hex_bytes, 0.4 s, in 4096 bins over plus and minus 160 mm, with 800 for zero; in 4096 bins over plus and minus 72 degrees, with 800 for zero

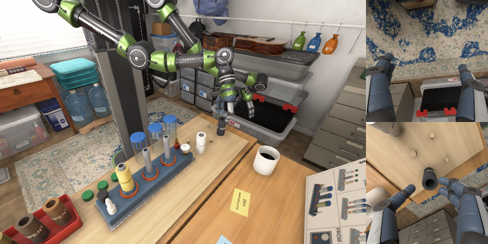R 179 417 625, 0 100 0, -23 0 97, 47, tips 0 -32 145, 12 31 146, -12 31 147. L 388 593 940, 0 100 0, -55 0 84, 126, tips 0 75 145, 12 -74 147, -12 -74 147. Base. Camera 1383, 0 59 81, 100 1 0

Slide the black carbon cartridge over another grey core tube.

7F782B9D9800800800B578008358008007C58018007C5801800800800800800800000800800800800800800800800800800800800
